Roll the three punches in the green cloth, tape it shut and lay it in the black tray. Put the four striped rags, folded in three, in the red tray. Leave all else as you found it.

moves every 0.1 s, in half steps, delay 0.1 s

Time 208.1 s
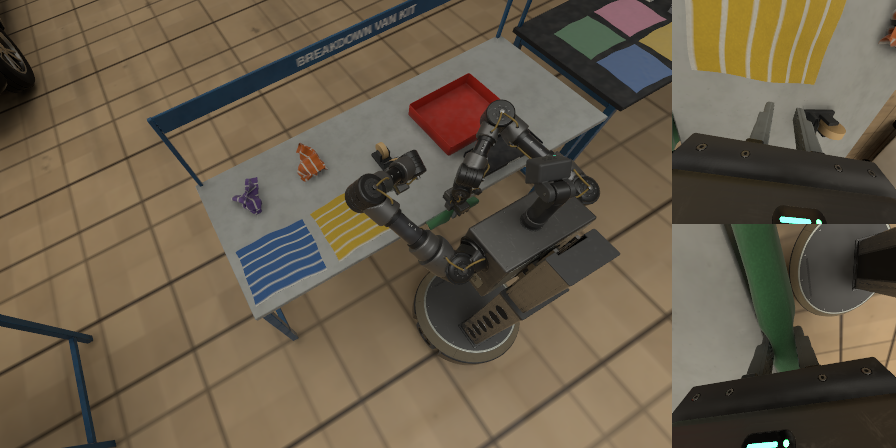C563 R594848434500600500549500413028e624752480 L528816454481593533455463581028e502728392

R493498512
R490498514
R489498516
R490498518
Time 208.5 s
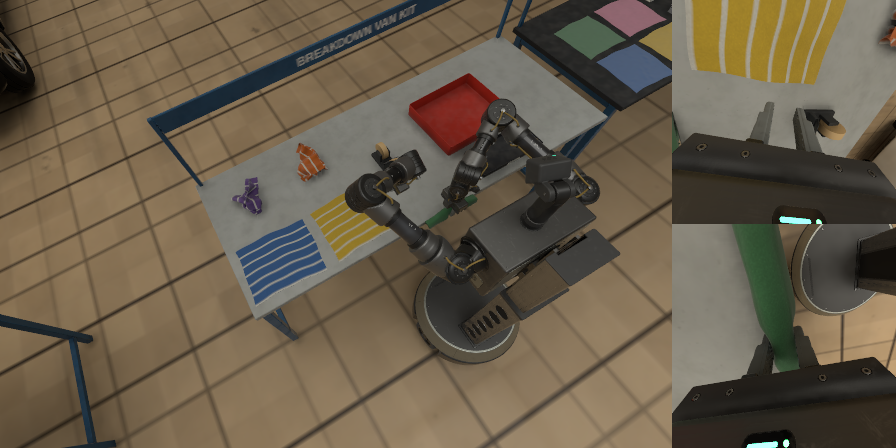C563 R593848437500600500549500413028e625752481 L528816454481593532455463581028e502728392

R491496520e509496506
R491496520e508496505
R490498521e508496505
R488498522e508496505
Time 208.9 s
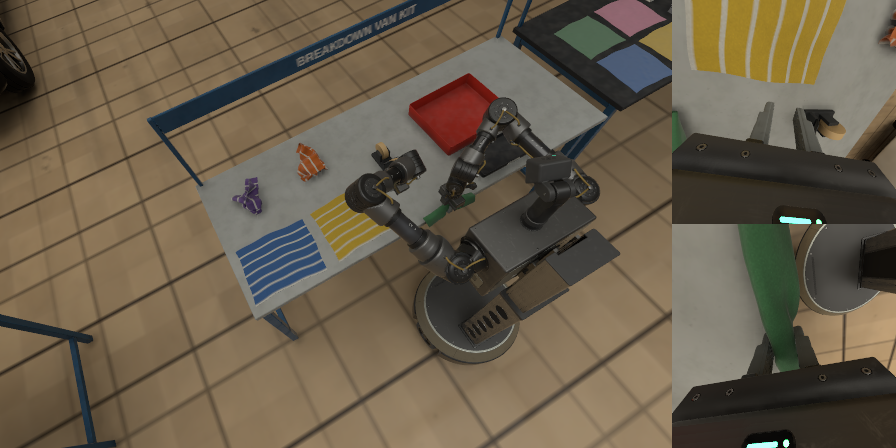C563 R591848441500600500549500413028e626752483 L528816454481593533455463581028e502728392

R485498524e509496506
R484496527e508498505
R485498529e509498506
R485498529
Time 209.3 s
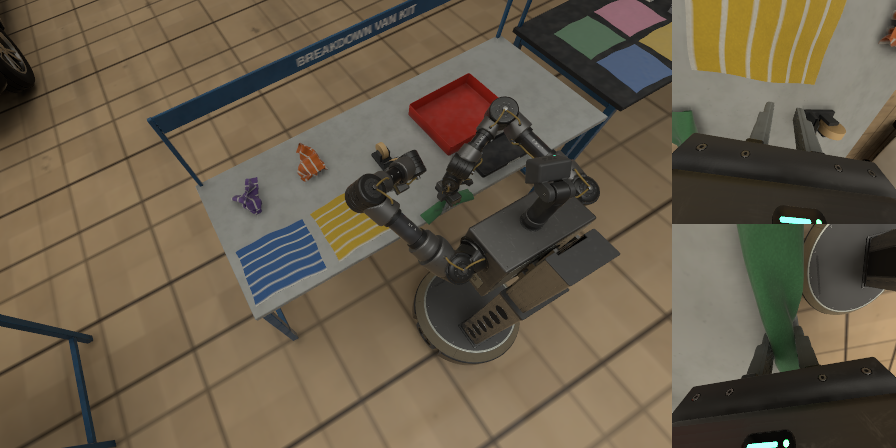C563 R588848446500600500549500413028e628752484 L528816454481593532455463581028e502728392

R483498530
R484498527
R484498527
R484498527
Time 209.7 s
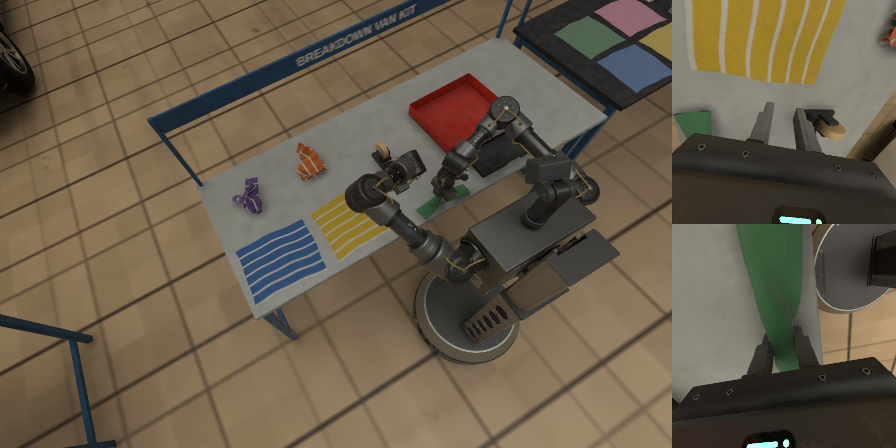C563 R585848452500600500549500413028e629752485 L528816454481593533455463581028e502728392

R486498526
R486498526
R484498527
R484498527
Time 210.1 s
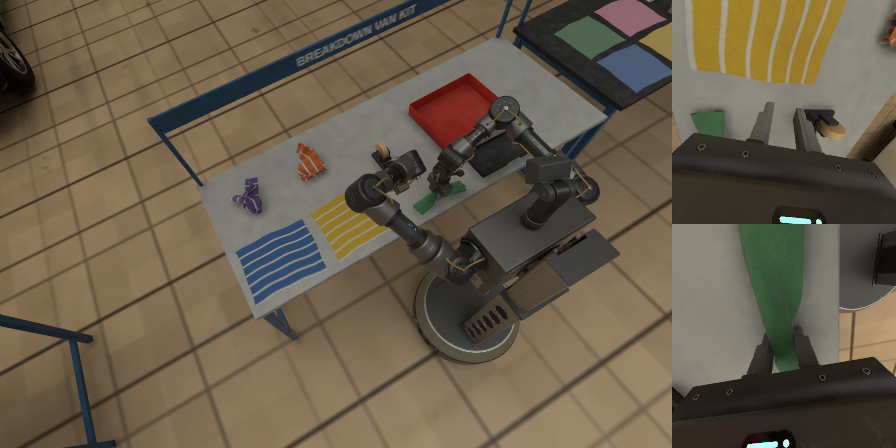C563 R581848458500600500549500413028e629753485 L528816454481593532455463581028e502728392

R484498527
R486498526
R490498521
R494498516
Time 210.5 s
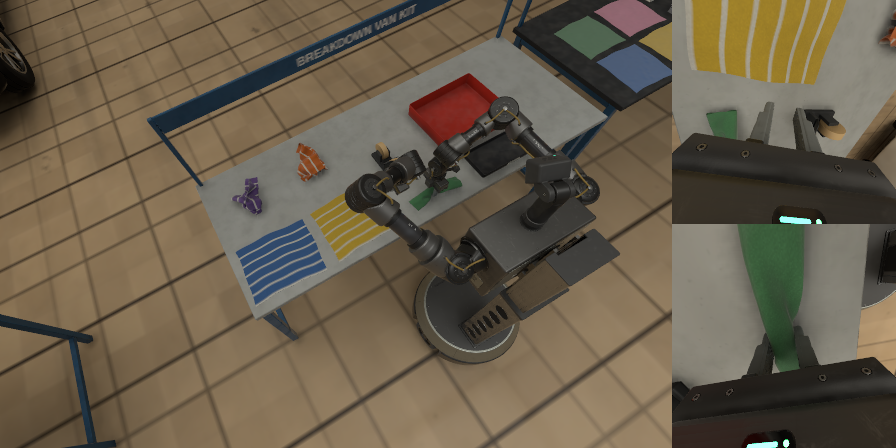C563 R578848464500600500549500413028e629754485 L528816454481593532455463581028e502728392

R495498508
hold
hold
R500496500
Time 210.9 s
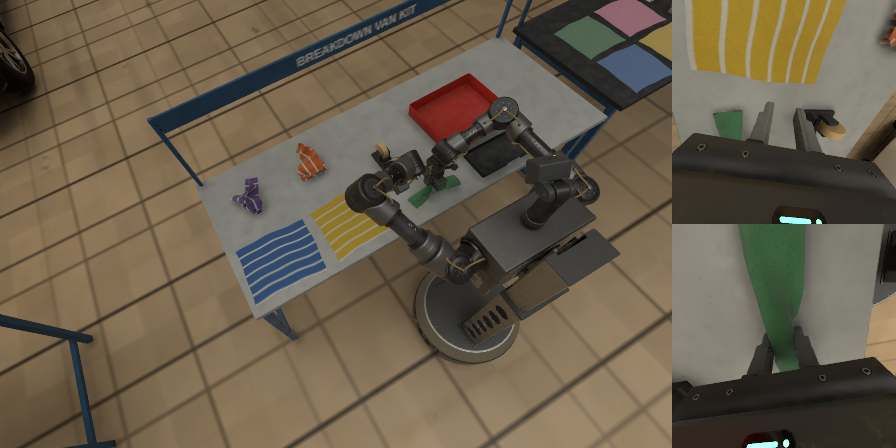C563 R577848466500600500549500413028e629754485 L528816454481593532455463581028e502728392

hold
hold
hold
hold
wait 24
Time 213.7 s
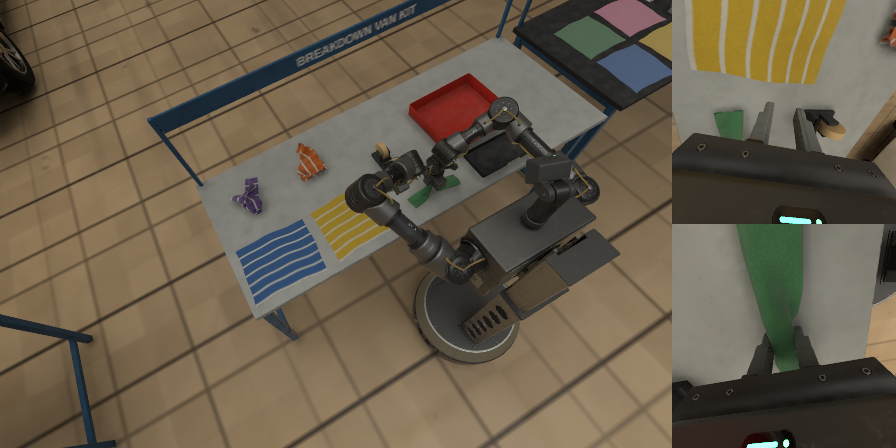C563 R577848466500600500549500413028e629754485 L528816454481593532455463581028e502728392

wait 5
R500498500
R500500500
R501500502
R499500503
R499500503
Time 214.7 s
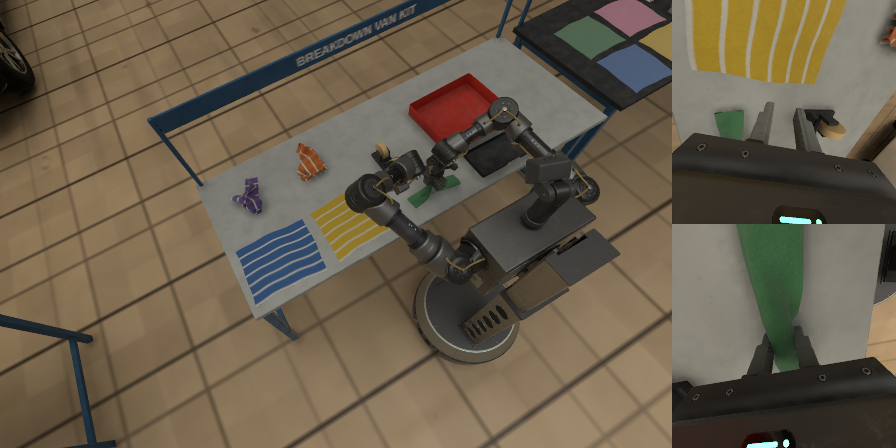C563 R577849466500600500549500413028e629754485 L528816454481593532455463581028e502728392

hold
R500500500
hold
hold
hold
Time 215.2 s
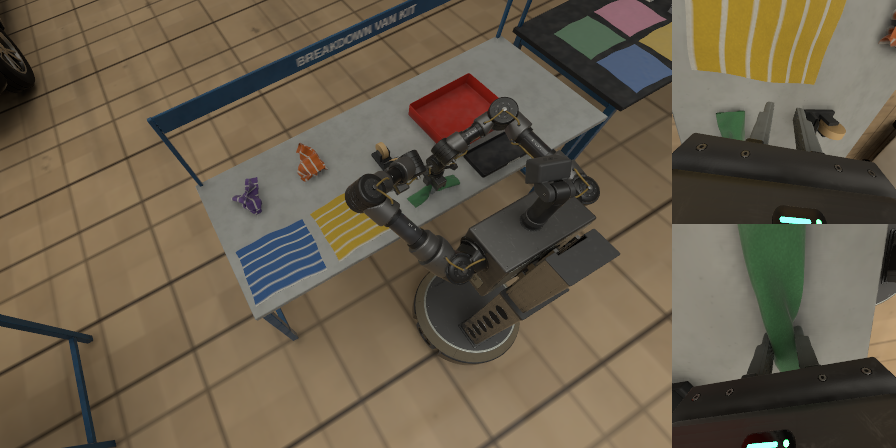C563 R576849466500600501549501413028e629754485 L528816454481593533455463581028e502728392

R500502500500500500530
hold
hold
hold
hold
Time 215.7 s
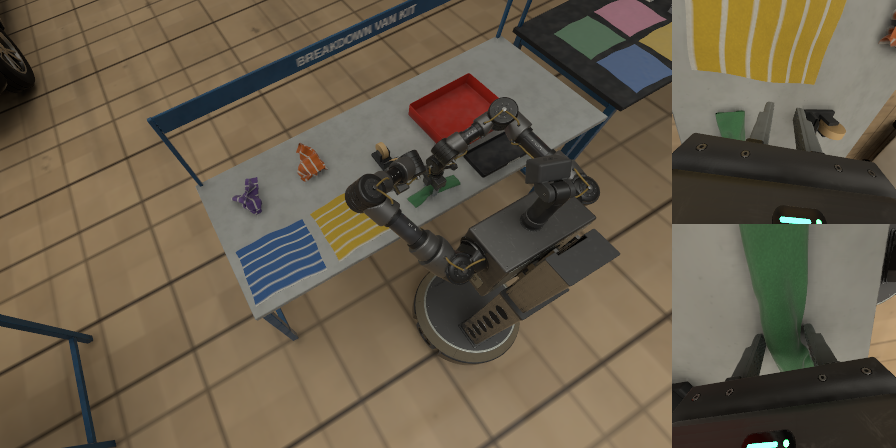C563 R576849467500600501549501413058e629754485 L528816454481593533455463581028e502728392

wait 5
R500492500
R500482500e505478497
R502470499
R502464499
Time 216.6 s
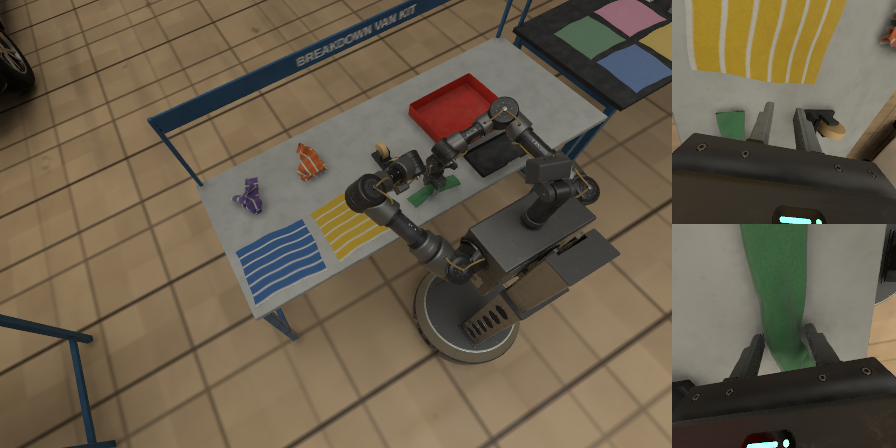C563 R576847467500600501549501413058e629753485 L528816454481593532455463581028e502728392

R500468500
R500476500499498498500
R500484500499484498500
R502490499500470500500
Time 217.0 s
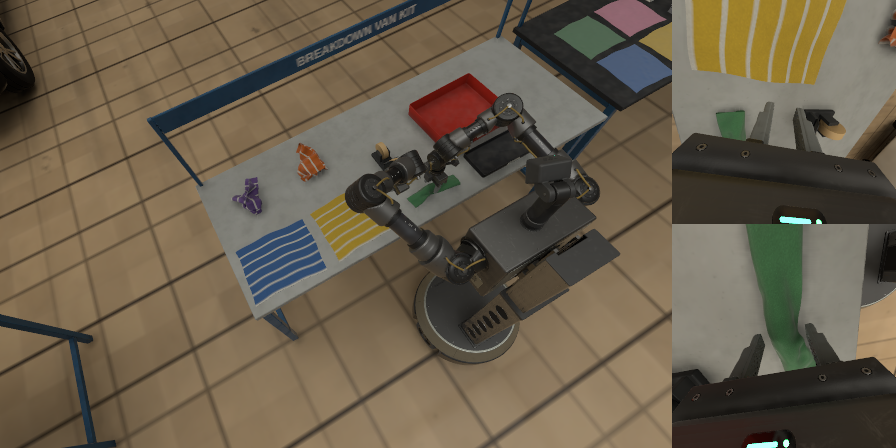C563 R576841466500600500549500413058e630748484 L528816454481593533455463581028e502728392

R502494499500464500500
R502496499500464500500
R501496497500462500500
R502496496500462500500
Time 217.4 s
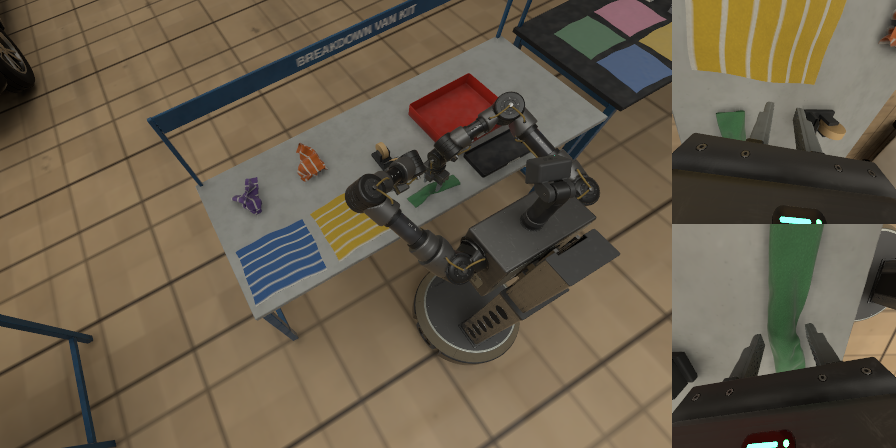C563 R577839466500600500568500427058e631746483 L528816454481593533455463581028e502728392

R502496496500464500500
R502496496498464501500
R502498496498462501500
R503498498500462500500e500486493
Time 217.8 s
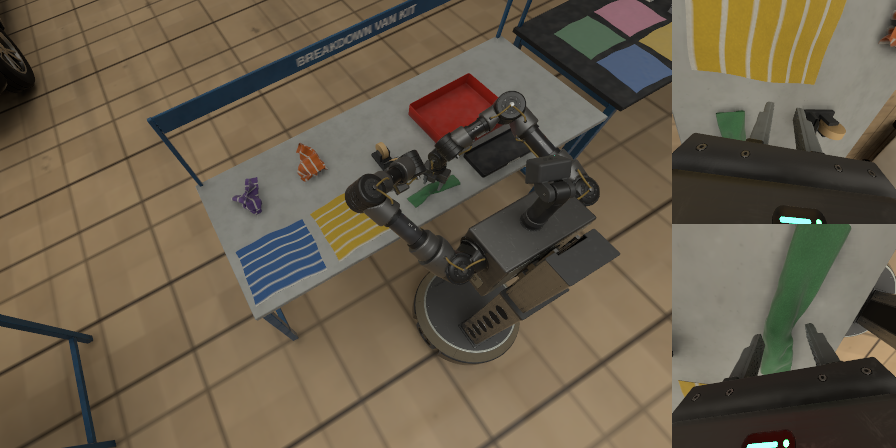C563 R577839465500600500585500448058e631744483 L528816454481593533455463581028e502728392

R502498499500464500500
R501498497500464500500
R502500496500464500500
R502502499500462500500
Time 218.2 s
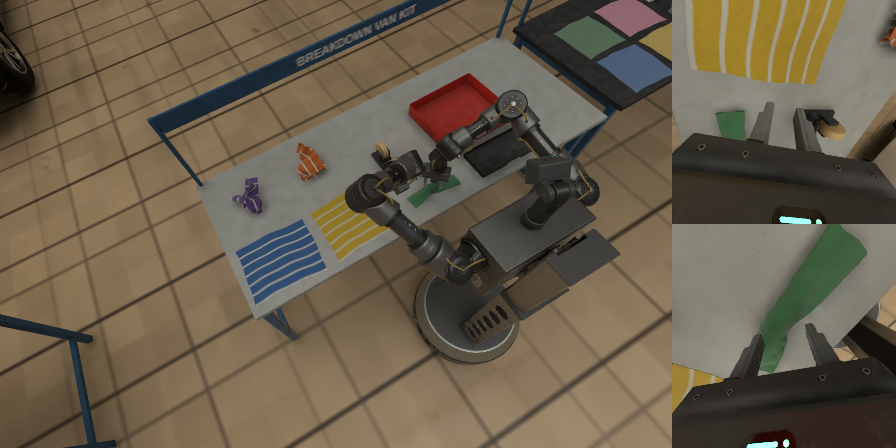C563 R577838465500600500596500473058e631742482 L528816454481593533455463581028e502728392

R502502499500462500500
R502500499500464500500
R501500497500462500500
R501502497500462500500e496488491
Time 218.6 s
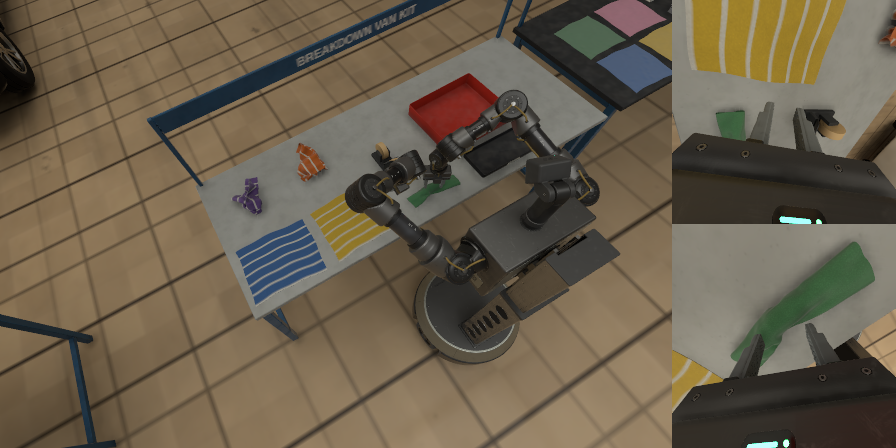C563 R578839465500600500600500500058e631741481 L528816454481593533455463581028e502728392

R502504499500464500500
R502504499500464500500
R502504499500462500500
R502504499500464500500
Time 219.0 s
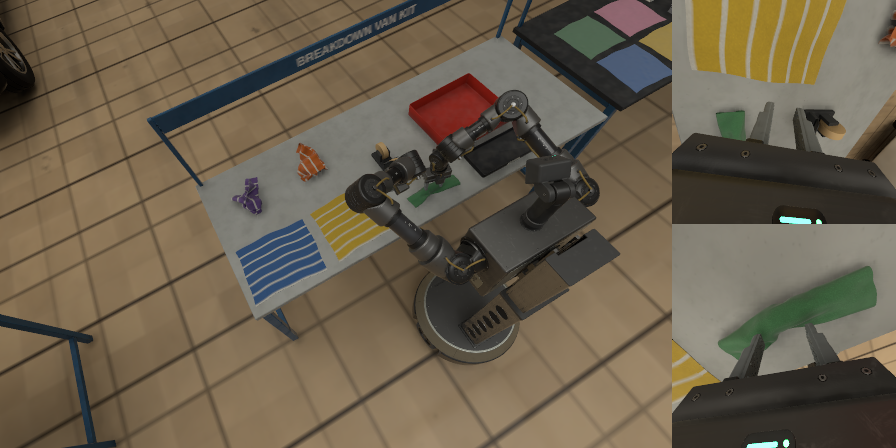C563 R578839464500600500596500527058e630739479 L528816454481593533455463581028e502728392

R500504500500470500500
R500504500500478500500
hold
hold
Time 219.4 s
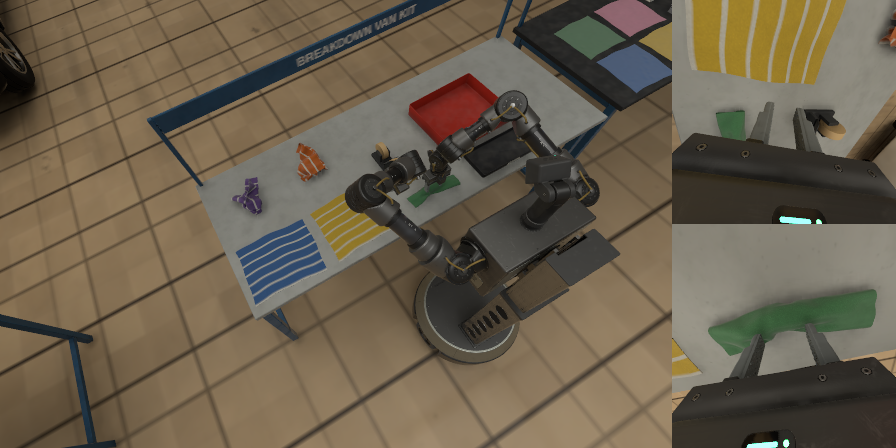C563 R578840464500600500588500547058e630738479 L528816454481593533455463581028e502728392

R502500499500500500500
hold
R500500500500500500487
R500502500
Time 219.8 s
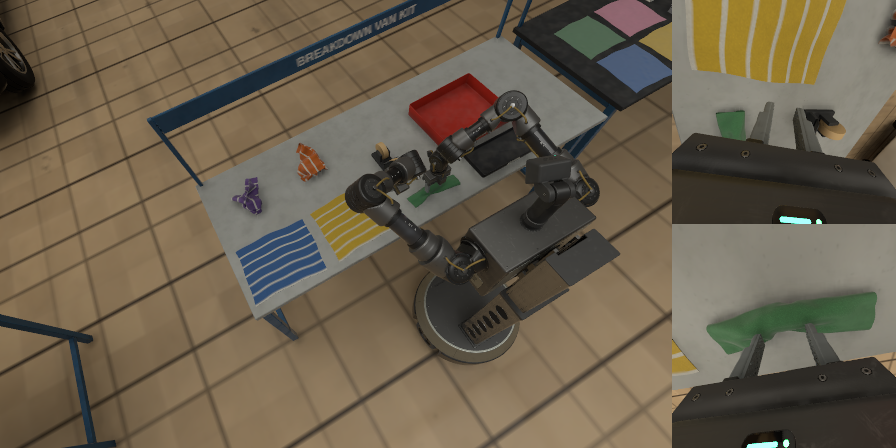C563 R578841464500600500587500549058e630738479 L528816454481593533455463581028e502728392

R499504498
R499506498
R500508500
R500510500
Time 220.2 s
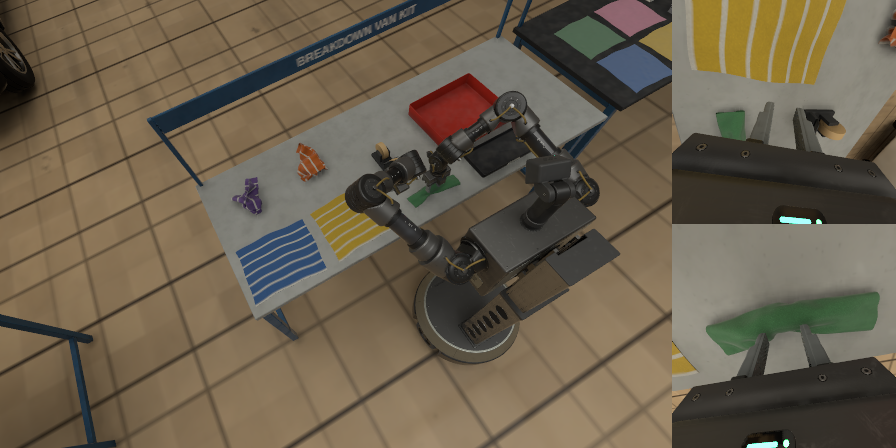C563 R578842464501600500587500549045e629739479 L528816454481593533455463581028e502728392

R500508500501502502500
R500506500
R500506500
hold
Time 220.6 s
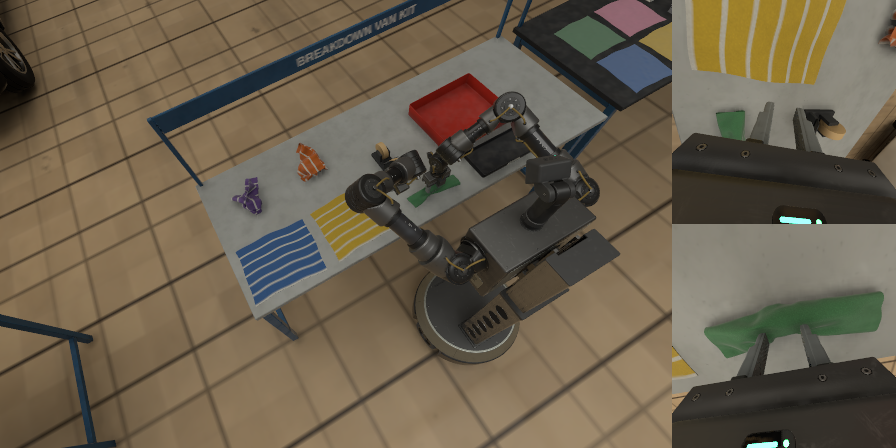C563 R578843464500600500588500548045e629740479 L528816454481593533455462581028e502728392

R500504500499500498497
R500504500499500498490
R500502500500500500490
hold
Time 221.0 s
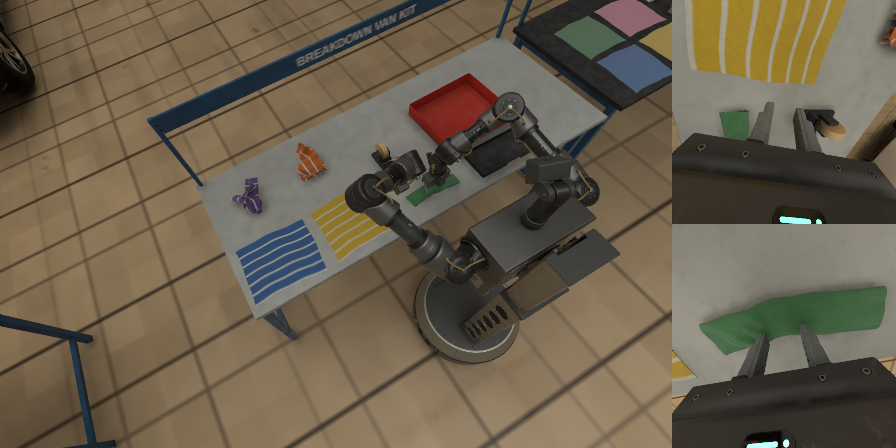C563 R578844464500600500588500548036e628741479 L528817454481593532455463581028e502728392

R502498499500500500509
hold
hold
hold
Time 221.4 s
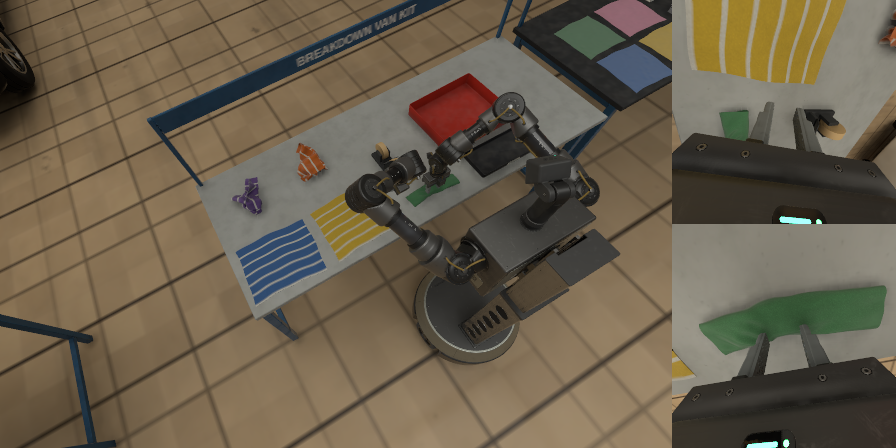C563 R578844464500600500588500548044e629741479 L528816454481593533455463581028e502728392

hold
R500502500
R500504500
R500506500
R500506500
R500506500
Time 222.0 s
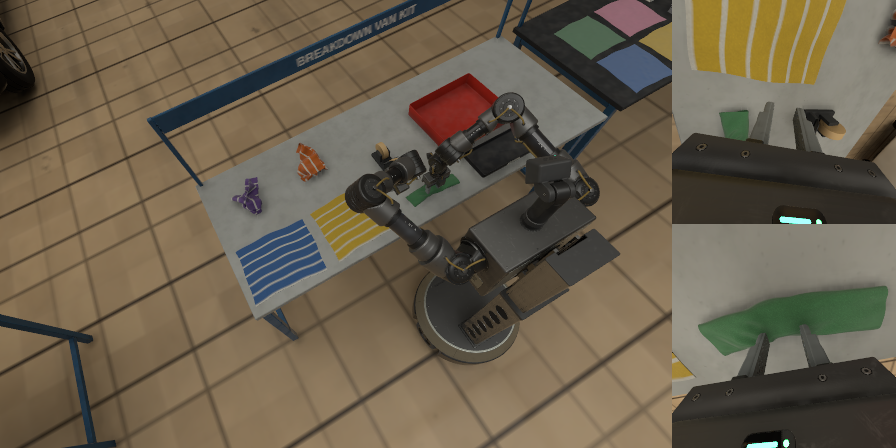C563 R578844464500600500588500548044e628741479 L528816454481593533455463581028e502728392

R500506500
R500506500
R500506500
R500506500
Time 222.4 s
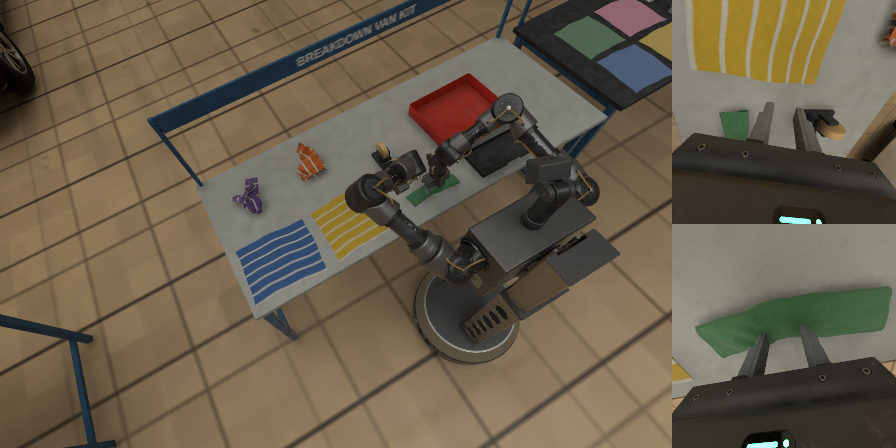C563 R578846464500600500588500548044e628742480 L528816454481593533455463581028e502728392

R500506500
hold
hold
hold
R497506507
